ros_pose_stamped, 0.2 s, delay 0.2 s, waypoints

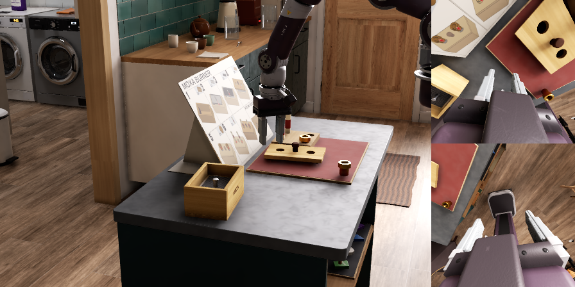R 344 -66 1139, 0 0 -100, 0 -100 0, 94. L 460 405 966, 0 1 -100, -13 -99 -1, 39. Base. Camera -934 1178 1495, 87 -38 -32, -40 -92 -1
right_pose: {position: {x: 0.3442, y: -0.0660, z: 1.1393}, orientation: {x: 1.000, y: 0.000, z: -0.001, w: 0.001}}
right_gripper: {position: 0.0940}
left_pose: {position: {x: 0.4604, y: 0.4048, z: 0.9656}, orientation: {x: -0.998, y: 0.065, z: -0.001, w: 0.003}}
left_gripper: {position: 0.0385}
base: {forward: 0.0000, left: 0.0000, turn_left: 0.000}

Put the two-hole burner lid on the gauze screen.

right_pose: {position: {x: 0.3438, y: -0.0666, z: 1.1394}, orientation: {x: 1.000, y: 0.000, z: -0.001, w: 0.000}}
left_pose: {position: {x: 0.4953, y: 0.3349, z: 0.9656}, orientation: {x: -0.976, y: 0.217, z: 0.000, w: 0.003}}
left_gripper: {position: 0.0415}
